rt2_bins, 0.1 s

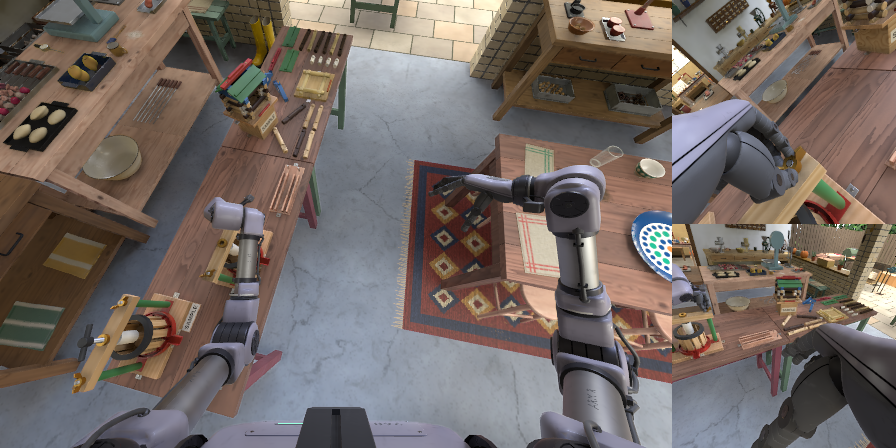R 461 -291 459, -25 42 -87, 86 52 0, 96, tips 15 -12 123, 26 105 124, 5 106 125, -16 106 122, -40 102 103. L 538 374 245, 7 2 -100, -57 -82 -6, 8, tips 15 -35 123, 22 -62 125, 5 -54 125, -12 -43 55, -28 -41 50. Base. Head 0 69. Camera 216 0 981, 36 0 -93, 0 -100 0

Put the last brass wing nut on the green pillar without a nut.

0 128 128 128 128 128 128 0 128 128 128 128 128 128 128 128 128 128 128 128 128 128 128 128 129 128 128 128 90 255 128 128 128 128 129 127 128 128 128 128 128 128 128 128 128 128 128 128 128 128
